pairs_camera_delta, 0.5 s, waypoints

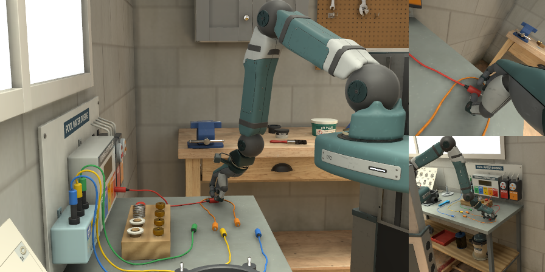R 31 200 1531, -27 96 8, -28 -16 95, 13, tips 18 27 106, 18 67 108, 6 43 74. Base. Camera 463, 0 -99 -17

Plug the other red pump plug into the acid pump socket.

position x=-7 y=+14 z=+0 rotation rx=+0.1 ry=-0.1 rz=+0.2 grip=+1 thumb thumb_x=+0 thumb_y=+0 thumb_z=+1 index index_x=-1 index_y=+0 index_z=+0 middle middle_x=+0 middle_y=+0 middle_z=+0 | base forward=+1 left=+0 turn_left=+0.0
